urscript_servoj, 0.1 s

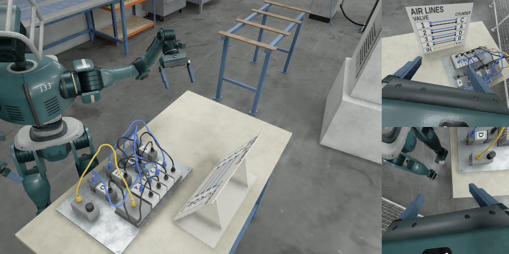R joints 109 48 -97 118 122 -81 -63, 339 -119 257, -21 25 -94, 75 66 1, 110. L joints 121 129 -64 114 102 -100 -10, 197 569 385, 70 4 -71, 6 -100 0, 110. Torso joints 451. Base. Camera 1129 152 1038, -67 35 -66, 41 91 6
servoj([1.9077, 0.8373, -1.6946, 2.0659, 2.1231, -1.4159, -1.1061]) # right
rq_move(0) # right
servoj([2.1060, 2.2452, -1.1092, 1.9823, 1.7818, -1.7471, -0.1700]) # left
rq_move(0) # left
set_torso([0.451])
set_base([0.000, 0.000, 0.0000])

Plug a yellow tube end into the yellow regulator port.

halt
